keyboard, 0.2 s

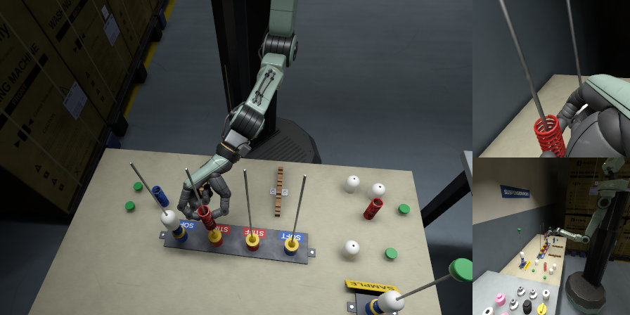R -131 696 285, 4 67 -74, -100 0 -6, 13, tips 23 34 129, 23 77 131, 8 55 76, -13 51 67. Base. Camera 888, -7 83 56, 100 8 0

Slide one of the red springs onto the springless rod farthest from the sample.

> f41 x13
